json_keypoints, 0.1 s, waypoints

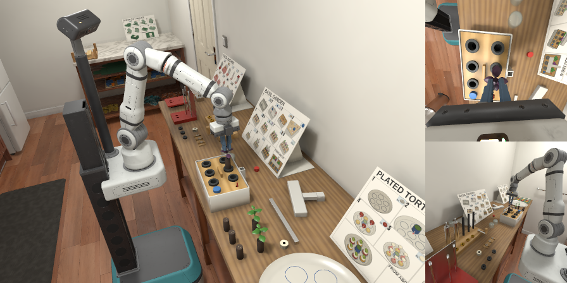R 424 -301 200, 1 -1 -100, 99 11 0, 11. Base. Camera 87 -1404 920, 21 83 -51, 95 -30 -10
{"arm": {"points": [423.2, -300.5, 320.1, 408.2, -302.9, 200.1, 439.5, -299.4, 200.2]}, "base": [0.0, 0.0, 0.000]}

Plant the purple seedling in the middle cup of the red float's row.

{"arm": {"points": [423.4, -300.5, 300.9, 410.3, -302.7, 180.9, 437.7, -299.6, 181.0]}, "base": [0.3, 0.0, 0.000]}
